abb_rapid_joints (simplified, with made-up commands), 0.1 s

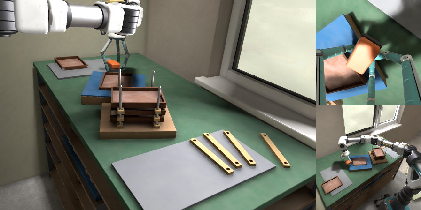R joints 86 48 -79 53 -98 98 -120, 635 -414 857, -14 -1 -99, 55 -83 -7, 35, tips 0 -43 199, 6 14 194, -3 14 194. Torso joints 299. Base. Camera -606 -572 1290, 90 -4 -44, -1 -100 8
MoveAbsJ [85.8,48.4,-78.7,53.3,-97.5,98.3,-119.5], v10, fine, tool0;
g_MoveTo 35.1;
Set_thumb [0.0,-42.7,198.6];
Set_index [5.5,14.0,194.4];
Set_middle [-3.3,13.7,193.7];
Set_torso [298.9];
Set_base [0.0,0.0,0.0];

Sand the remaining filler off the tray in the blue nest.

MoveAbsJ [86.1,45.2,-77.2,47.1,-97.3,95.2,-117.2], v300, fine, tool0;
g_MoveTo 20.2;
Set_thumb [0.0,-8.6,190.8];
Set_index [-3.5,-9.0,186.5];
Set_middle [5.5,-9.2,185.9];
Set_base [-0.2,-0.1,0.0];
